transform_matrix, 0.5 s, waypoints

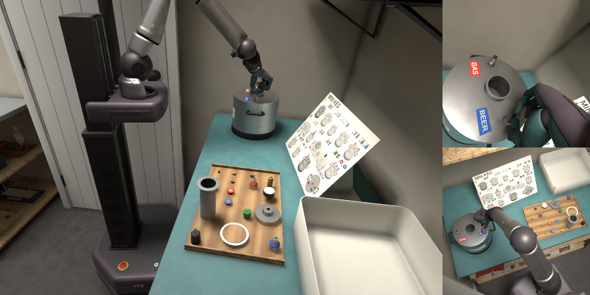R 555 125 1000, -1 0 -100, 84 54 -1, 1, tips 17 34 106, 19 55 108, 7 45 65, -10 41 58, -22 41 52. Base. Camera 285 -992 1394, 9 85 -51, 100 -8 4
matrix: -0.544 0.839 -0.014 0.555 0.839 0.544 0.004 0.125 0.011 -0.010 -1.000 1.000; gripper: 0.001; thumb: 0.017 0.034 0.106; index: 0.019 0.055 0.108; middle: 0.007 0.045 0.065; ring: -0.010 0.041 0.058; little: -0.022 0.041 0.052
base: 0.000 0.000 0.000

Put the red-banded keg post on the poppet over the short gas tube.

matrix: -0.544 0.839 -0.014 0.555 0.839 0.544 0.004 0.126 0.011 -0.010 -1.000 1.000; gripper: 0.009; thumb: 0.017 0.030 0.106; index: 0.018 0.064 0.108; middle: 0.006 0.044 0.072; ring: -0.010 0.041 0.061; little: -0.022 0.040 0.058
